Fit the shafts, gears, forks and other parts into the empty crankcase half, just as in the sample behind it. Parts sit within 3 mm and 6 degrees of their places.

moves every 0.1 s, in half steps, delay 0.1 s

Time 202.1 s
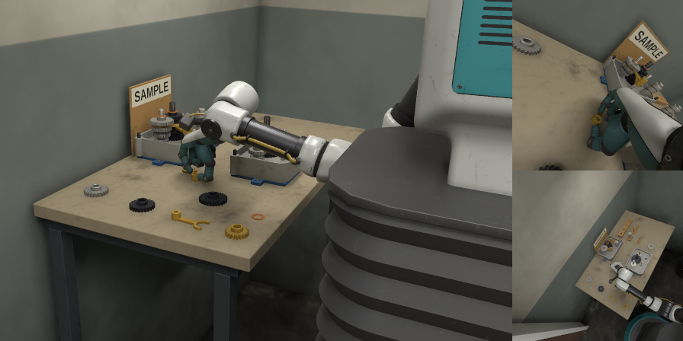C521 R473617527496600504434495575015t517526606i518568607m507544572r490540562l478540556e558583465

Rr500500502
Rr500500502
R500494497r500500502
R500482497500506500500
R500472497500514500500
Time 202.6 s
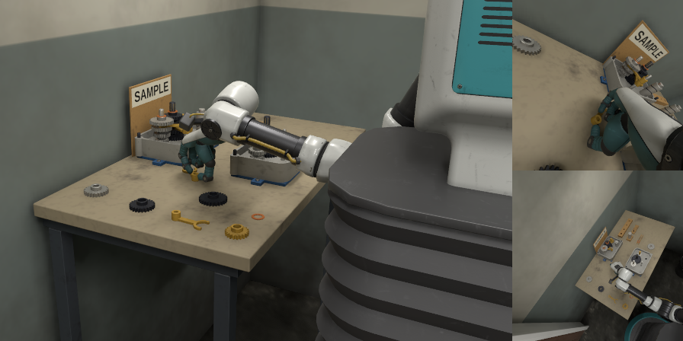C521 R473617527497600504434495575015t517526606i518568607m506544574r490540565l479539559e558583465

R500474497500526500500
R502486496499534499500
R500494494499536499500
R500494497500536500500
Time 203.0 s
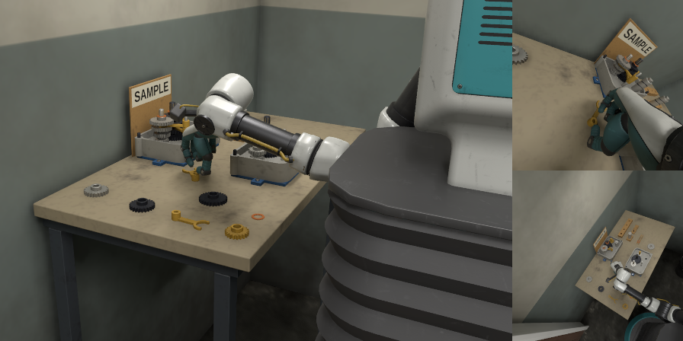C521 R473613527498600503450496587015t517526606i518568607m506544574r490540566l479539559e553581462

R502492496499538501500
R502492496497538500500
R500492497497538500500
R500494497499536499500
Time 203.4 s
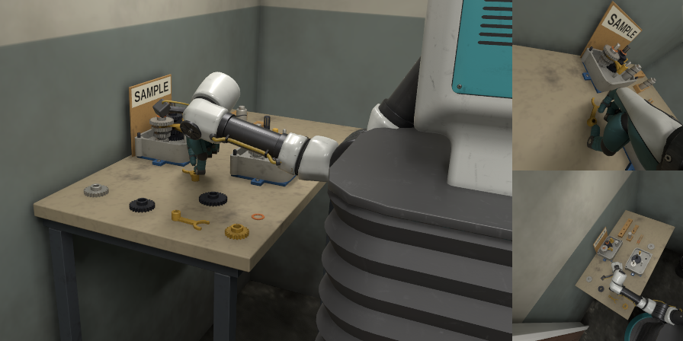C521 R473613526498600502476497597015t517526606i518568607m506544574r490540566l479539559e548579461

R500494497499536499500
R502494496499536499500
R502492496499538499500
R502492496497536500500
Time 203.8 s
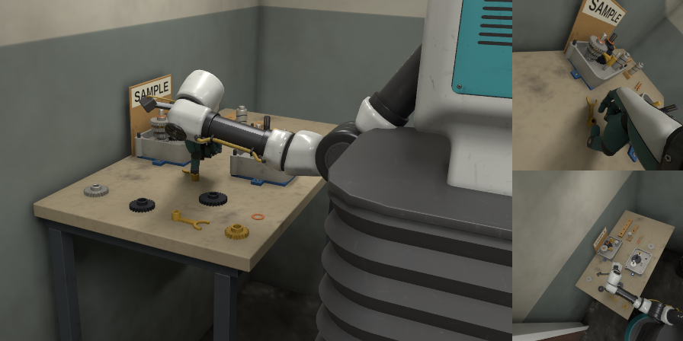C521 R473612526499600502502498600015t517526606i518568607m506544574r490540566l479539559e542575461

R500494497497530500500
R500494497499524499500
R500494497500514500500
hold
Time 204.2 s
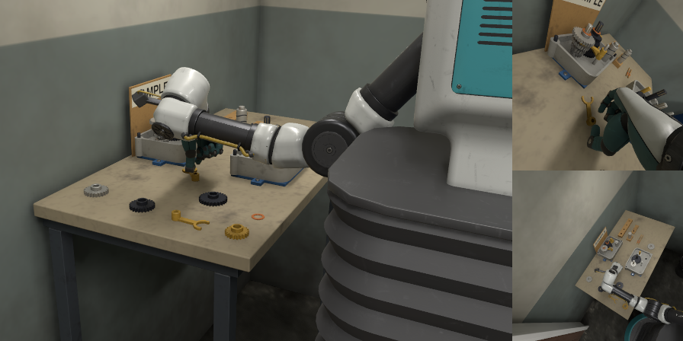C521 R473611526500600500523500597015t517526606i518568607m506544574r490540566l479539559e537572462

hold
hold
hold
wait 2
R501512499
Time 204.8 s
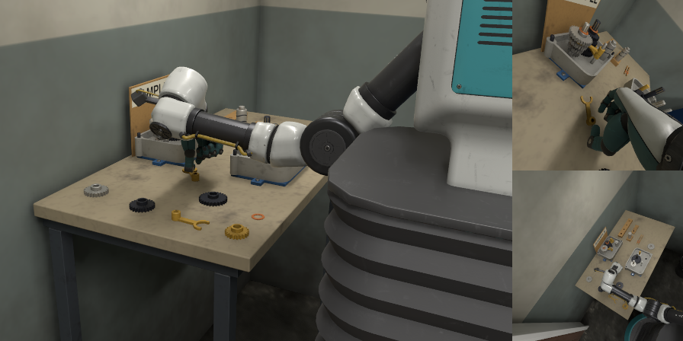C521 R473612526500600500524500597015t517526606i518568607m506544574r490540566l479539559e537572462

R503528500500498497500
R503528500
R500516500500500500500
R500506497
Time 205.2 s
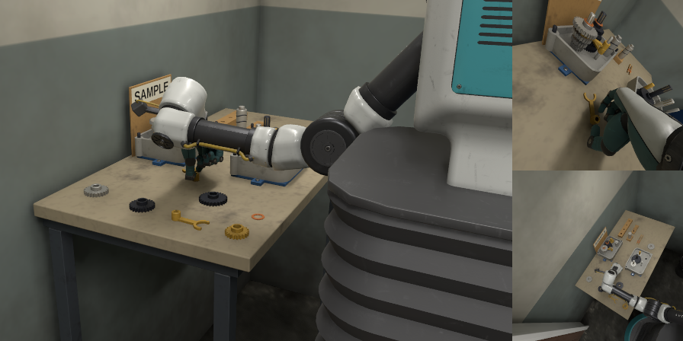C521 R473617526501600500523500597015t517526606i518568607m506544574r490540566l479539559e538572462

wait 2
R501496499
hold
Rt500505500i500495500
R500498497
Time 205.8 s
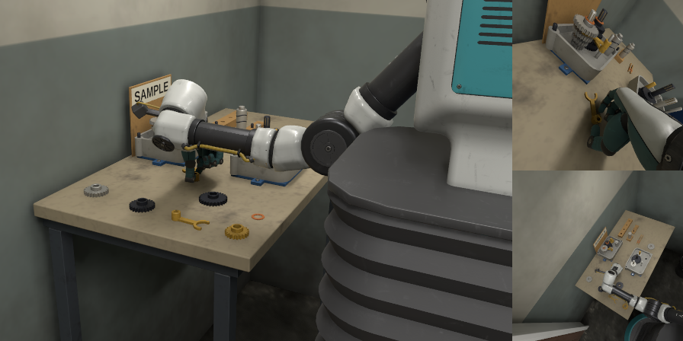C521 R473617526501600500523500597013t517527606i517567607m506544574r490540566l479539559e538573462

Ri500495500
Ri501495500
R501496499i501495500
Rt501501500i501495500
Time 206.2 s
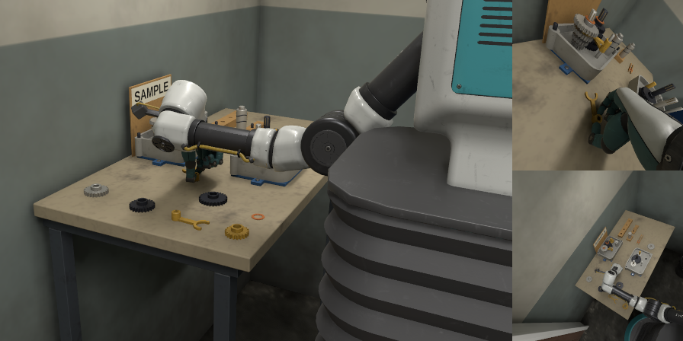C521 R473618526501600500523500597006t517531606i518561608m507544574r490540566l479539559e538572462

Ri499500500
Rt501505497i501495497m500500499r500501499l500500499
Rt501513494i502488493m500500497r500500497l500500498
Rt502517490i504483489l501500497
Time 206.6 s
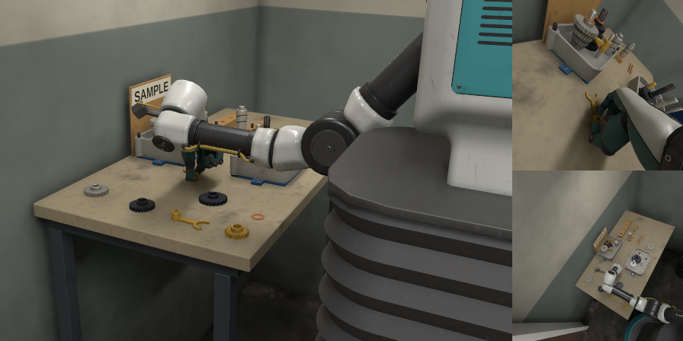C521 R473618526501600500523500597004t518533606i518560607m507544573r490540565l479539559e538572462

Rm500500497r500500497
Rt502518491i504482489m500500497r500500497l501501497
Rm500500497
Rm500500497r500500497l500500498
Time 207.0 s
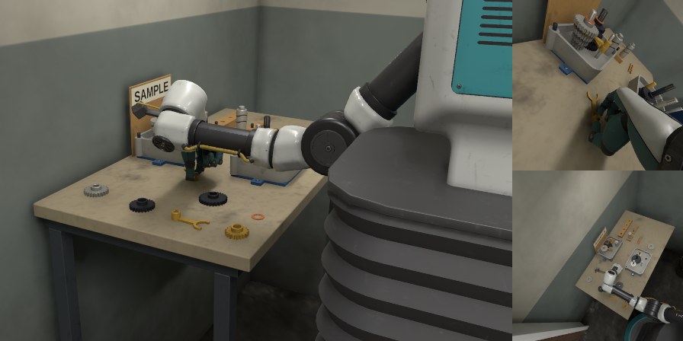C521 R473618526501600500523500597003t518533606i518559608m507544569r491540561l479540555e538573462

Rt501518490m500500497r500500497l500500498
hold
R500492497m500500497r499501498l500501498
R500486497
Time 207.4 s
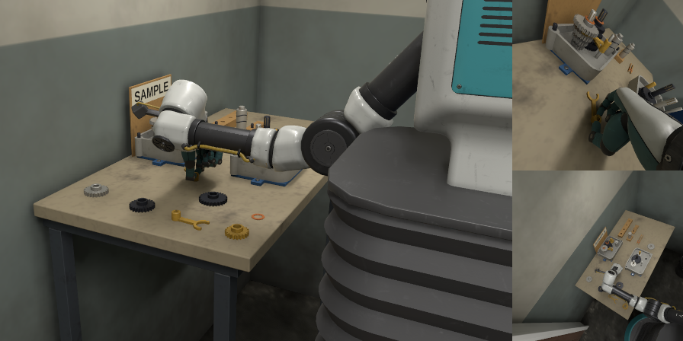C521 R473617526501600500523500597003t518533606i518559608m507544566r491540558l479540553e538572462

R500472497
R501464499i504481487m500501498r500501499l500501499
R500472497
hold
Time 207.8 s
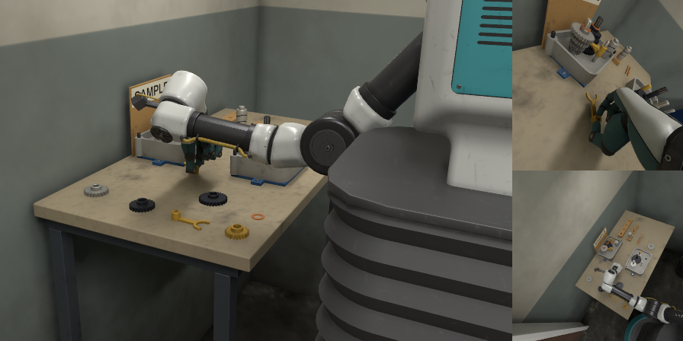C521 R473613526501600500523500597004t518533606i518559608m507544563r490541557l478541552e538572462

R500494497r500501499l500501499
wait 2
R506472500501498499500
R513446502501496499500
R531426508504492496500
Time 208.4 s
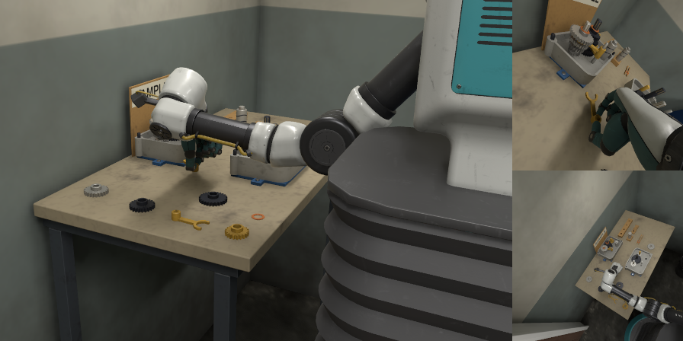C521 R474611526501600500522500597004t518533606i519559608m507545563r490542556l478542551e537572462

R552424513507486493500
R567430518510482491500
R577440520512480489500
R583448525513476488500
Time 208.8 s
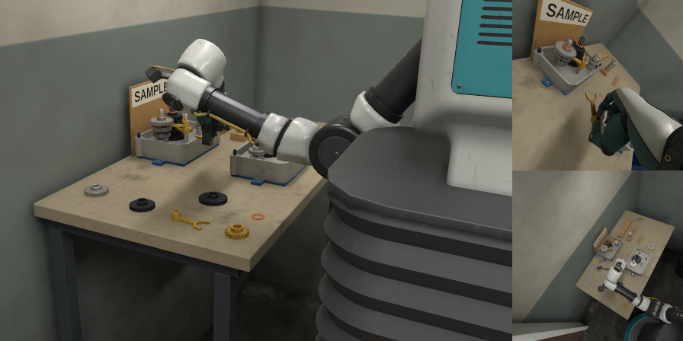C521 R483596529505600505513494599004t518533606i519559608m507545563r490542556l478542551e543576463

R585458524512476487500
R588460524512476487500
R589462525513476488500
R589468525513474488500
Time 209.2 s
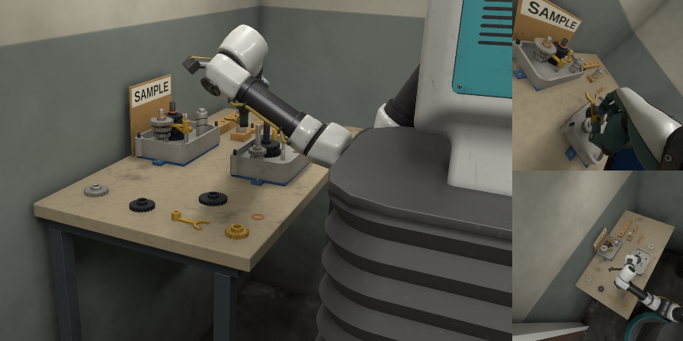C521 R501587535511598515495485599004t518533606i519559608m507545563r490542556l478542551e556582467

R586476525513476488500
R570494518510482491500
R546510510507488493500
R522510504503494495500
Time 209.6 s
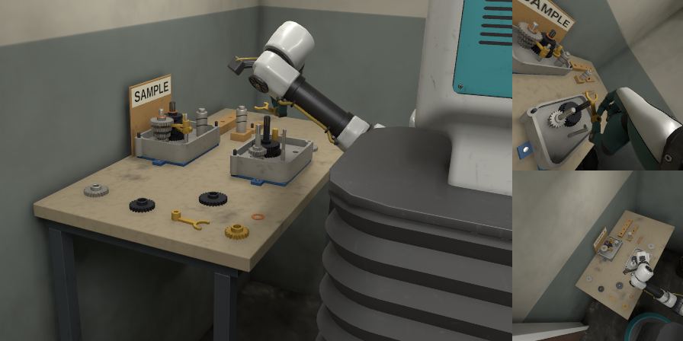C521 R518583541515595526477477595004t518533606i519559608m507545563r490542556l478542551e577584475

R506502500
hold
hold
hold
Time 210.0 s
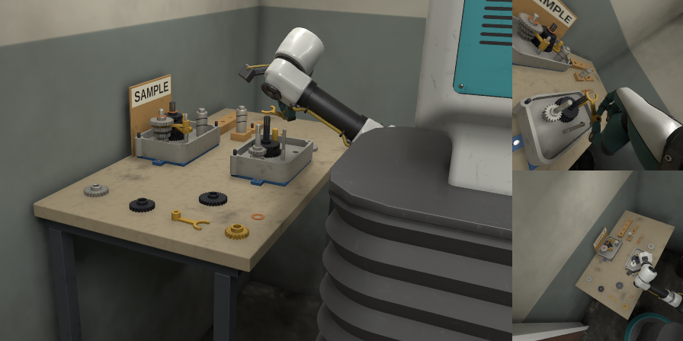C521 R521585542517594528474477594004t518533606i519559608m507545563r490542556l478542551e582585477

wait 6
R499498499501500501500
hold
hold
Rt501517491i504481486r499501500
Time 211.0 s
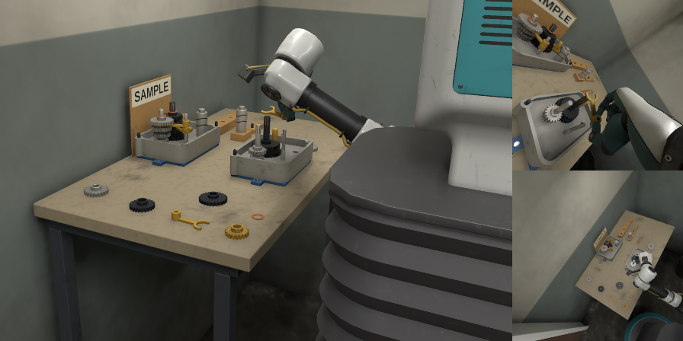C521 R521585542516594528475476594004t518533606i519559608m507545563r490542556l478542551e582585476

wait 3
R500496497
hold
hold
R499506493499498499500
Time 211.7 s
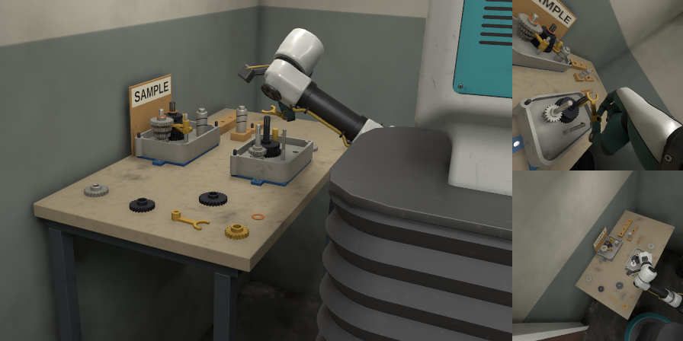C521 R521585542516594529475476594004t518533606i518559608m507545563r489543556l478542551e582585476

R498516491497496497500
R498522491
R499520496
R500514497
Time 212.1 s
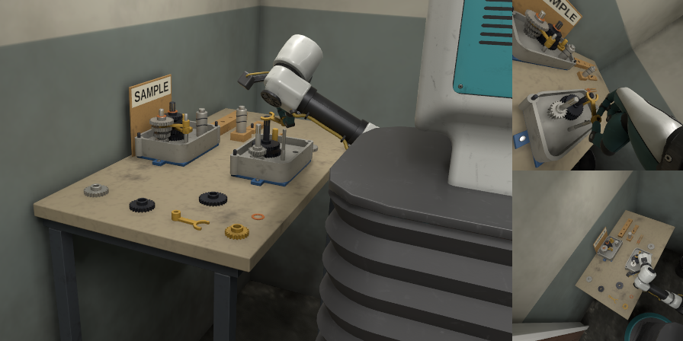C521 R521589541517595528473478594004t518533606i518559608m507545563r489543556l478542551e583585474

R500508500
R500504500
R501502501499500501500
R503500503488500508500
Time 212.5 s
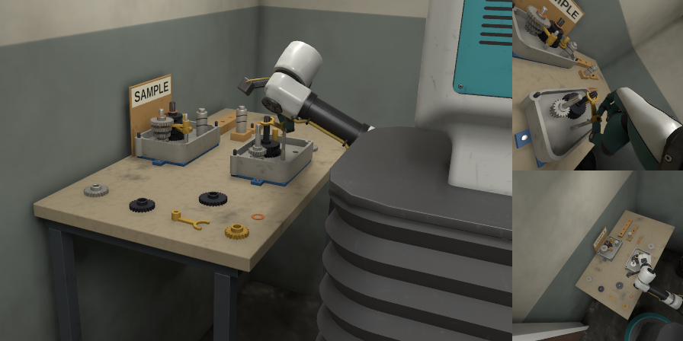C521 R521591542517595527473478594004t518533606i518559608m507545563r489543556l478542551e584585474

R503500503475500514500
R504500502469500519500
R504500502469500519500
R503498500481500512500
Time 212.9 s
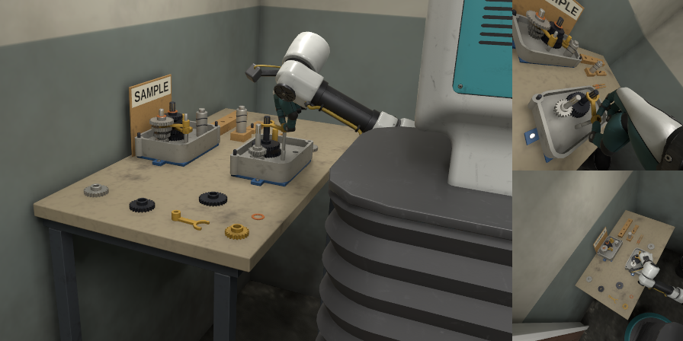C521 R521592542505600508474494596004t518533606i518559608m507545563r489543556l478542551e593580488

R500496497493500504500
hold
R497496497
hold
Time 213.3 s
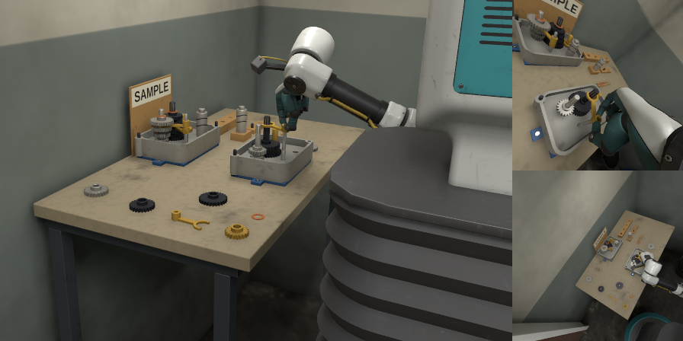C521 R521592542503600505474496597004t518533606i518559608m507545563r489543556l478542551e595578490

hold
R499514499
R499530499
R500536497499500501500
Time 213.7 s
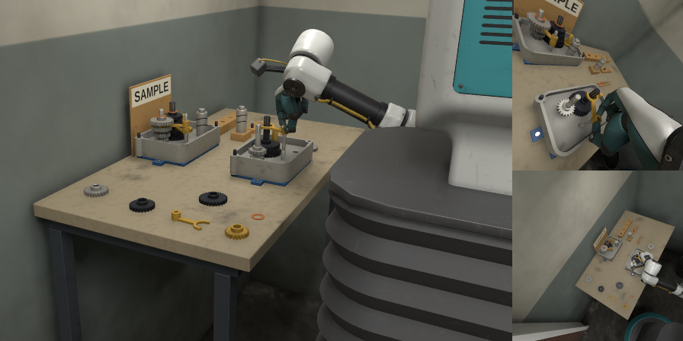C521 R521596542503600505474496597004t518533606i518559608m507545563r489543556l478542551e595579488

R500532497
R500518497t500517491i505480485
hold
hold
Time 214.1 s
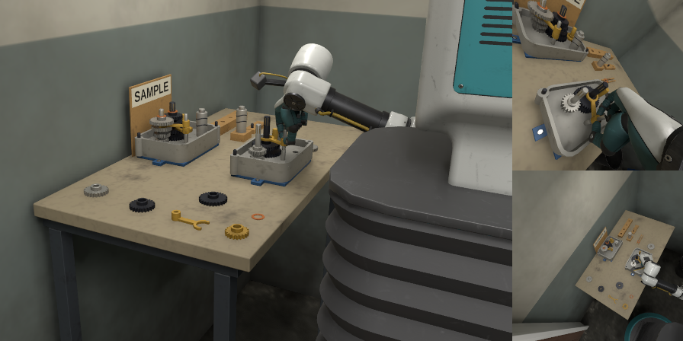C521 R521600542503600504475497597004t517533606i518559608m507545563r489543556l478542551e596580486

hold
hold
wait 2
R496498498506502489500
R493498498513504481500
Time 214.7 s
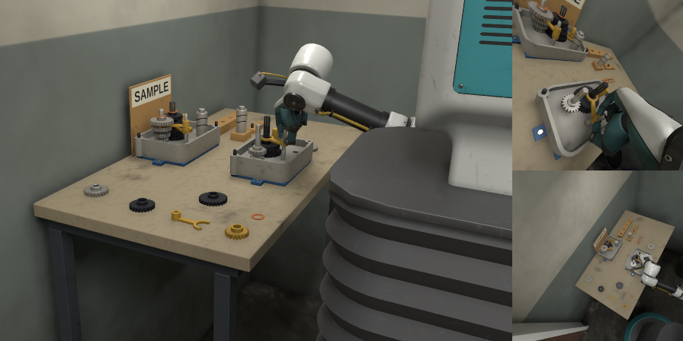C521 R521600542505600505475496597004t517533606i518559608m507545563r489543556l478542551e594581485

R492502497510504484500
R497504497t500513494i504484488r500501499
R501506499t500512494
R501506499500502500500t500514493i504483487
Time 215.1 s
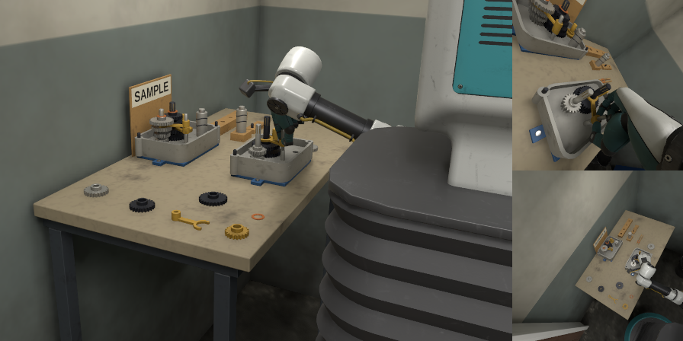C521 R521601542512599510476494597004t517533606i518559608m507545562r490543556l478542551e588583480

R500506497500506500500t500516491i504481486
R499506499500510500500t501517491
R499506499500510500500i504481486
R500506497499508501500
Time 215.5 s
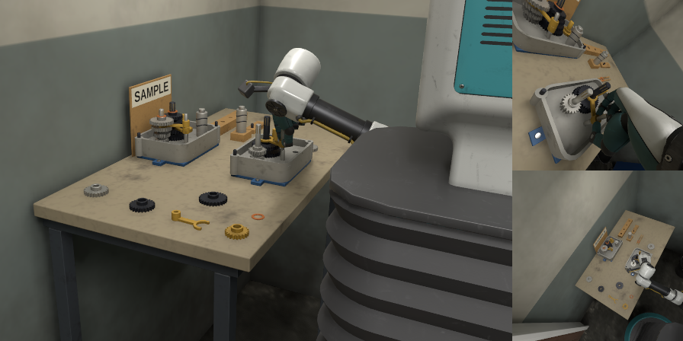C521 R521601542512599509481493598004t517533606i519559608m506545562r490544556l478542551e587583480

R501504499497502505500t501515492i503482487
R501502499494496508500t501512494i503485489
R503502500491492508500i503485490
R503500500493490507500
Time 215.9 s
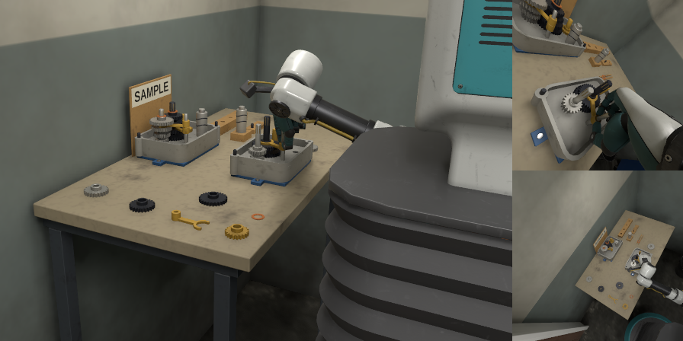C521 R521603542507600505481497598004t516533607i518559608m507545562r490544556l478542551e591582482

R501500499496494504500
hold
hold
Rt501510496i503488493
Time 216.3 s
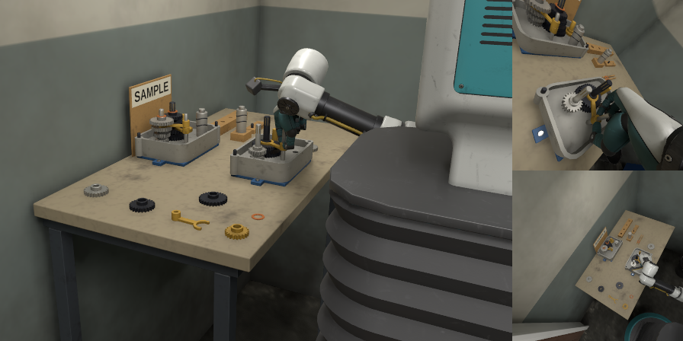C521 R521603542505600503478498598004t516533607i518559608m507545562r490544556l478542551e593581484

Rt500503499i501496498
R499498499t500499500i499501500
Rt500497500i498503500
Rt500497500i499503500
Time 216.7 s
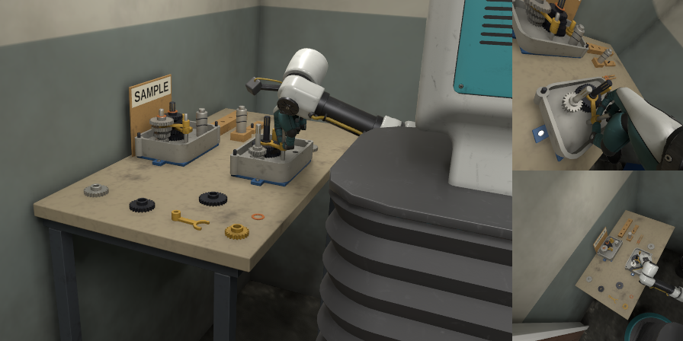C521 R521603542505600503478498598006t517532607i518560608m507545563r490544556l478542551e593581484

hold
Rt499500500i499501500
R500480497t499494500i498508500m500499504r500498504l500498503
R500452497t500494500m500499506r500499504l500499503
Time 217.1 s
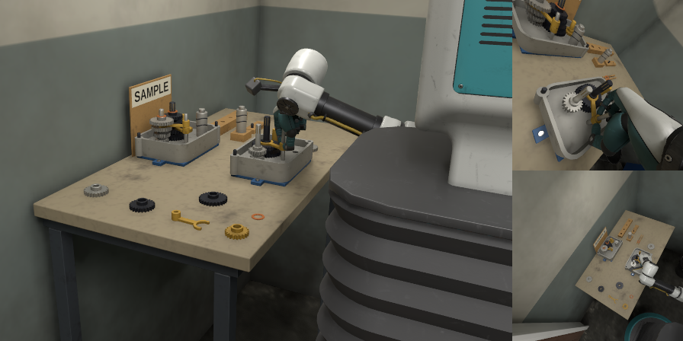C521 R521602542505600503478499598010t516529607i518564608m507545563r490543556l478542551e593581485

R497422497m500500506r500498507l501498506
R495402497500498500500m500500506r500499504l501499503
R474412488499492501500m500500506r500500503
R441450475497482503500r500500502l500500502
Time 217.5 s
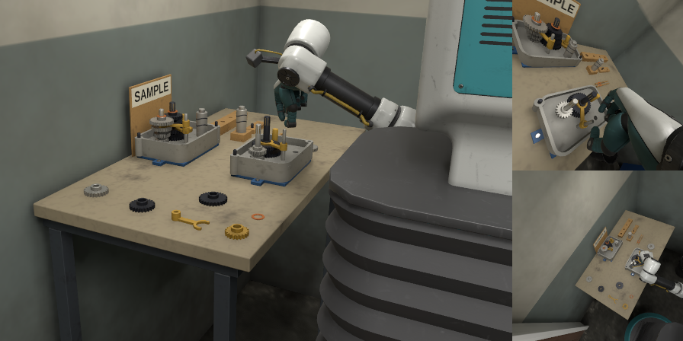C521 R519585541504600503476499597018t516524607i517570608m507544572r490541562l478540556e588578491

R412488463497476503500r500500502
R399510458497472503500r500500502
R399520458497470503500r500500502l501500502
R403524460497472503500
